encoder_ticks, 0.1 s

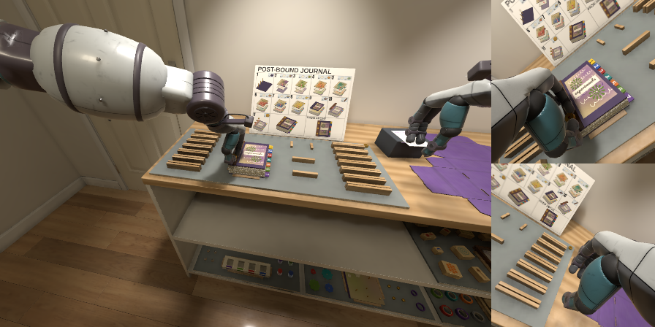R joints 149 70 -100 113 -104 71 -133, 741 -351 173, 0 0 -100, 100 0 0, 40, tips 22 28 153, 30 88 154, 6 88 154. L joints 155 46 -121 117 69 -59 71, 743 145 58, -4 3 -100, -99 12 5, 5, tips 25 -39 133, 27 -72 135, 9 -56 79. Torso joints 270. Base. Camera 265 17 412, 78 15 -61, 18 -98 0
3749,2844,912,3339,862,2855,531,40,22,28,153,30,88,154,6,88,154,3810,2576,669,3381,2828,1382,2857,5,25,-39,133,27,-72,135,9,-56,79,270,0,0,2048

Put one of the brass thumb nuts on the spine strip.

3749,2844,912,3338,862,2855,530,40,22,28,153,30,88,154,6,88,154,3799,2612,676,3355,2919,1502,2577,0,25,-46,130,28,-66,132,9,-56,79,270,0,0,2048
